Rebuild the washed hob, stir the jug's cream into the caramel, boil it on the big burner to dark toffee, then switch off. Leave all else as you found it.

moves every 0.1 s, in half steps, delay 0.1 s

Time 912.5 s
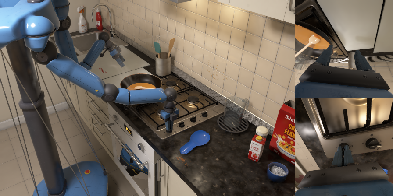C533 R527756572500600500585500553009e448687563 L455721713550587502496500600070e378717667

hold
hold
hold
hold
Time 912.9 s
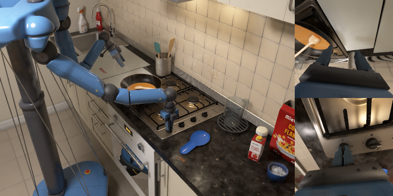C533 R527756572500600500585500553009e448687563 L455721713550587502496500600070e378717667

hold
hold
hold
hold
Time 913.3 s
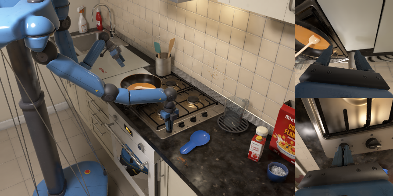C533 R527756572500600500585500553009e448687563 L455721713550587502496500600070e378717667

hold
hold
hold
hold
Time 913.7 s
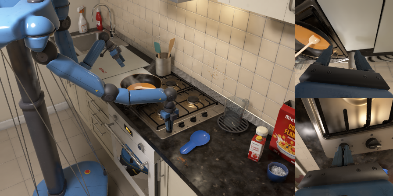C533 R527756572500600500585500553009e448687563 L455721713550587502496500600070e378717667

hold
hold
hold
hold
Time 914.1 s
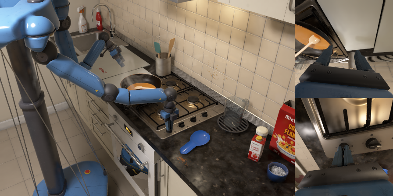C533 R527756572500600500585500553009e448687563 L455721713550587502496500600070e378717667

hold
hold
hold
hold
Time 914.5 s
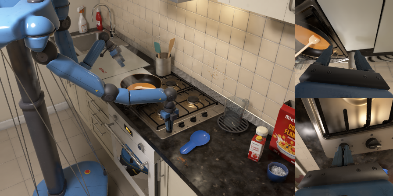C533 R527756572500600500585500553009e448687563 L455721713550587502496500600070e378717667

hold
hold
hold
hold
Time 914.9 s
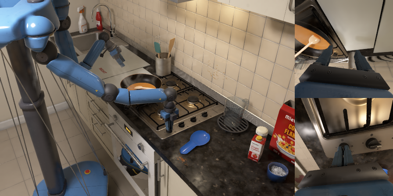C533 R527756572500600500585500553009e448687563 L455721713550587502496500600070e378717667

hold
hold
hold
hold
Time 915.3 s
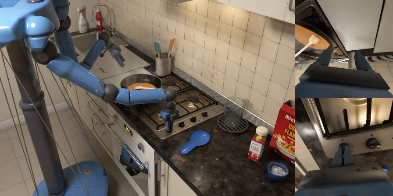C533 R527756572500600500585500553009e448687563 L455721713550587502496500600070e378717667

hold
hold
hold
hold
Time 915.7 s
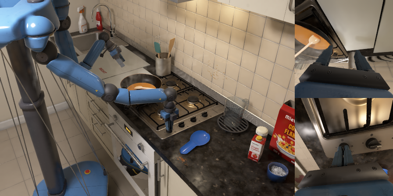C533 R527756572500600500585500553009e448687563 L455721713550587502496500600070e378717667

hold
hold
hold
hold
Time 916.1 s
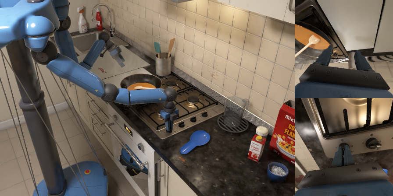C533 R527756572500600500585500553009e448687563 L455721713550587502496500600070e378717667

hold
hold
hold
hold
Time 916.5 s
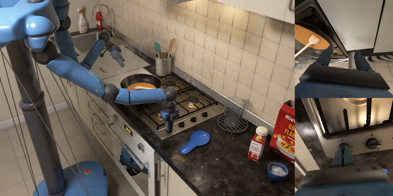C533 R527756572500600500585500553009e448687563 L455721713550587502496500600070e378717667

hold
hold
hold
hold
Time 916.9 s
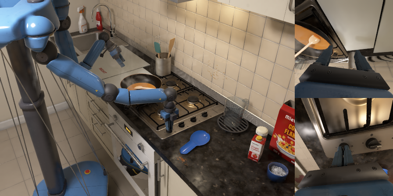C533 R527756572500600500585500553009e448687563 L455721713550587502496500600070e378717667

hold
hold
hold
hold
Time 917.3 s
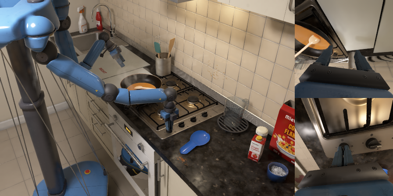C533 R527756572500600500585500553009e448687563 L455721713550587502496500600070e378717667

hold
hold
hold
hold
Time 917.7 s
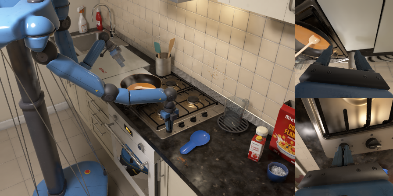C533 R527756572500600500585500553009e448687563 L455721713550587502496500600070e378717667

hold
hold
hold
hold
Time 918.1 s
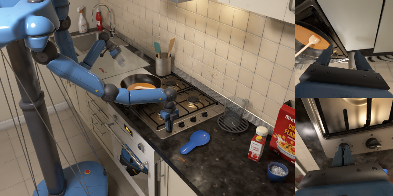C533 R527756572500600500585500553009e448687563 L455721713550587502496500600070e378717667

hold
hold
hold
hold
